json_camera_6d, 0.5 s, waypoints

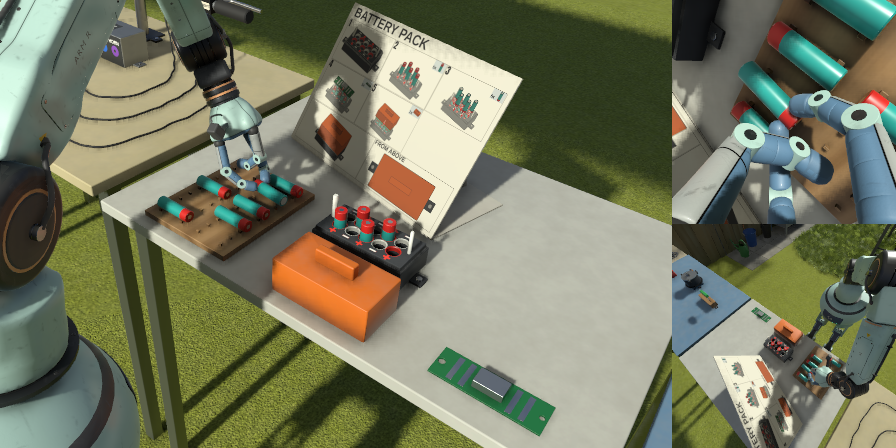R -135 -77 1114, 37 89 28, -71 8 69, 23, tips 0 28 102, 15 5 144, -14 2 144. Base. Camera 662, 6 -80 -60
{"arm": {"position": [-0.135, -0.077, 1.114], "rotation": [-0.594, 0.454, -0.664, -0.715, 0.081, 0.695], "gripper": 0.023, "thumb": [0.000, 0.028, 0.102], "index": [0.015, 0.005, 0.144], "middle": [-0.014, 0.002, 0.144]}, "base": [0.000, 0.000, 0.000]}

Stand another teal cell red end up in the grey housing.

{"arm": {"position": [-0.057, -0.101, 1.023], "rotation": [-0.640, 0.133, -0.757, -0.763, -0.230, 0.605], "gripper": 0.008, "thumb": [0.000, 0.028, 0.102], "index": [-0.003, 0.003, 0.135], "middle": [0.004, 0.001, 0.135]}, "base": [0.000, 0.000, 0.000]}
